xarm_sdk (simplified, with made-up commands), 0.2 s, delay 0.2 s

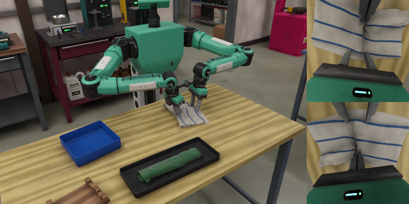R 511 -124 16, -2 25 -97, 100 9 0, 3. L 518 -18 21, -1 -17 -99, -100 8 0, 44. Base. Camera 1521 -779 736, -78 40 -48, 47 88 -4
right.set_servo_cartesian([510.9, -123.8, 16.2, 179.7, -14.2, 95.2])
right.set_gripper_position(21)
left.set_servo_cartesian([518.5, -17.8, 21.4, -179.9, -9.7, -94.7])
left.set_gripper_position(343)
base.move(0.0, 0.0, 0.0)

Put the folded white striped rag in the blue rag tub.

right.set_servo_cartesian([510.9, -123.9, 13.4, 179.8, -14.2, 95.0])
right.set_gripper_position(38)
left.set_servo_cartesian([518.3, -18.0, 12.2, -179.8, -9.7, -94.6])
base.move(0.1, 0.0, 0.0)
